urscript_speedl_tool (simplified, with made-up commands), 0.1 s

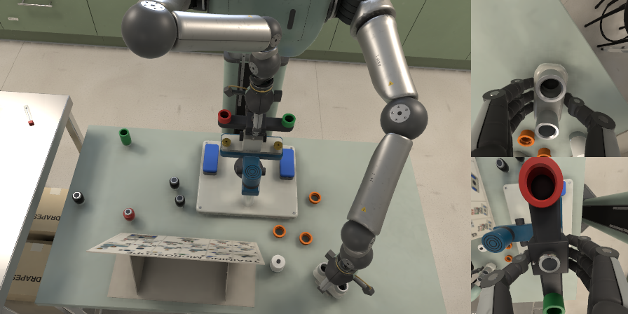R 103 908 706, 0 100 0, 4 0 100, 51, tips 0 -35 145, 23 34 147, 0 34 147, -23 34 146. L 333 1145 322, -1 100 1, -75 0 -66, 41, tips 0 29 144, 23 -30 146, 0 -30 146, -23 -30 146. Base. Camera 1182, 4 84 54, 100 -5 0

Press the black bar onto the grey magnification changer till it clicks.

right: speedl(in_tool([0.000, 0.000, 0.000, 0.00, 0.00, 0.00]), a=5)
right: rq_move(181)
right: set_thumb([0.000, 0.000, 0.000])
right: set_index([0.000, 0.000, 0.000])
right: set_middle([0.000, 0.000, 0.000])
right: set_ring([0.000, 0.000, 0.000])
left: speedl(in_tool([0.000, 0.000, 0.000, 0.00, 0.00, 0.00]), a=5)
left: rq_move(201)
left: set_thumb([0.000, 0.000, 0.000])
left: set_index([0.000, 0.000, 0.000])
left: set_middle([0.000, 0.000, 0.000])
left: set_ring([0.000, 0.013, -0.008])
set_base([0.000, 0.000, 0.00])
